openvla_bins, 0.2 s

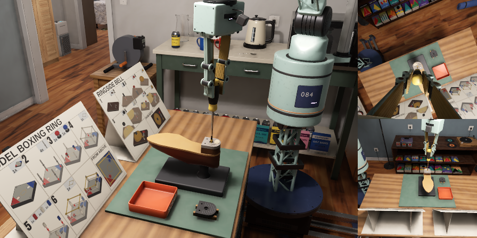R 106 -94 969, -1 90 44, -73 29 -61, 32. Base. Camera 1505, 1 -90 -43

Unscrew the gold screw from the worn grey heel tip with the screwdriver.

128 129 129 128 167 147 0 128 128 128
